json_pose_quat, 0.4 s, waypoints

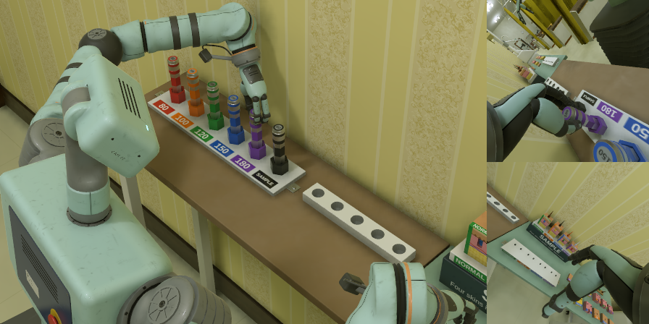R 318 -471 329, 0 0 -100, 100 0 0, 81, tips 13 -10 103, 18 89 104, 3 90 105. L 539 268 123, 0 -1 -100, 12 99 -1, 21, tips 14 -22 104, 20 -55 105, 5 -56 105. Base. Camera -213 -875 1237, 39 63 -67, 82 -57 -5
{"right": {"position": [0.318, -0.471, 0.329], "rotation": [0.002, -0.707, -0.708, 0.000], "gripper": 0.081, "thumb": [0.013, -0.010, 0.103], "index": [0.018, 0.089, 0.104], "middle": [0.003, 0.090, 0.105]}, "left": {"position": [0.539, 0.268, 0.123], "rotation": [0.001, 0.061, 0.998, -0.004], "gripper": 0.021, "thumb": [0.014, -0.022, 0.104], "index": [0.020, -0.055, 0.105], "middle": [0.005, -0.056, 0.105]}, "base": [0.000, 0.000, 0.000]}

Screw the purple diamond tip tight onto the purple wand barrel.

{"right": {"position": [0.317, -0.471, 0.329], "rotation": [0.001, -0.707, -0.708, 0.000]}, "left": {"rotation": [0.000, 0.089, 0.996, -0.003], "gripper": 0.007, "thumb": [0.013, -0.032, 0.102], "index": [0.019, -0.050, 0.104], "middle": [0.005, -0.051, 0.103]}}
